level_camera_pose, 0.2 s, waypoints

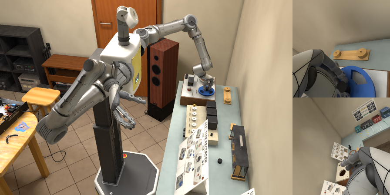R -37 635 737, 88 39 -27, -36 16 -92, 104, tips 9 -10 133, 25 112 135, 7 113 135, -11 113 131. L 470 1160 1621, 0 100 0, -85 0 -53, 18, tips 16 -32 134, 25 -65 136, 7 -68 135, -12 -47 60. Base. Camera 1305, -1 61 79, 100 1 0
R491659434588539473464516408104t500500500i500500500m500500500r500500500 L618790655500600500415500447018t500500500i500500500m500500500r500500500 B500500500

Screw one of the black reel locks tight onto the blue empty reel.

L617790655500600500412500452003t499481494i498508498m499510496r500501500
